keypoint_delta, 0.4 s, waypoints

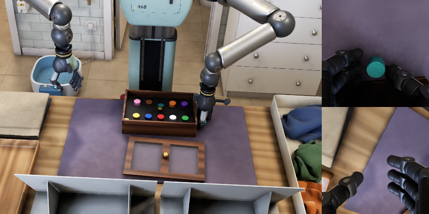R -306 1129 1422, 0 100 0, 86 0 51, 35, tips 0 -27 145, 23 26 147, 0 26 147, -23 25 147. L 248 1281 1423, 0 100 1, -20 1 -98, 36, tips 0 27 145, 23 -26 147, 0 -26 147, -23 -26 147. Base. Camera 1314, 4 65 76, 100 -6 0

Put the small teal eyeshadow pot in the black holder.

R500500499500501502500500501i500500500m500500500r500500500 L500500500503501514498501486t500494500i500508500m500508500r500508500 B500500500
